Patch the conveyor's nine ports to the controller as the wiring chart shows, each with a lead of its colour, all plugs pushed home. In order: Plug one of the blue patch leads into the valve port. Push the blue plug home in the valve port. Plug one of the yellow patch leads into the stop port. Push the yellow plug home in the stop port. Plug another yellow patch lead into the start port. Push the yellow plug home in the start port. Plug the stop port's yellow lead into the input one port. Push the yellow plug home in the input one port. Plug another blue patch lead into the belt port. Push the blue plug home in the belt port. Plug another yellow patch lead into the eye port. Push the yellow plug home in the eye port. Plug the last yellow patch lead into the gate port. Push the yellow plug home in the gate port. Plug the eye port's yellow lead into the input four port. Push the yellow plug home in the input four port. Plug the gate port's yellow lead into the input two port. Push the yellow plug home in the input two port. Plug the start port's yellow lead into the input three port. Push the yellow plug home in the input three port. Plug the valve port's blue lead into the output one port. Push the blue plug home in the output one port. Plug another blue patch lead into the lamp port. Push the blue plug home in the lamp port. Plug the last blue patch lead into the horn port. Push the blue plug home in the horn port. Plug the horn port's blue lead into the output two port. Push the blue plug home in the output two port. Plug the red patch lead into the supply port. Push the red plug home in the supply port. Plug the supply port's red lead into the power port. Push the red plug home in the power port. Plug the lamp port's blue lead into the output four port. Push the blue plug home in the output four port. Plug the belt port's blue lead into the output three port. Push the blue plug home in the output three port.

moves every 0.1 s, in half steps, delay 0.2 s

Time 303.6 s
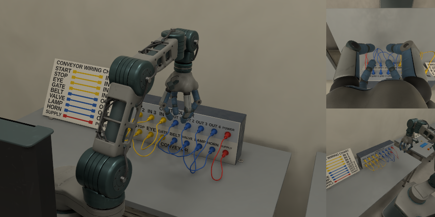C523 R517637552500600500466500594049t500466657i534500657m500534657r466500657e479584492

hold
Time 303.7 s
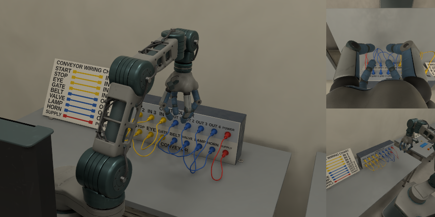C523 R517637552500600500466500594049t500466657i534500657m500534657r466500657e479584492

done
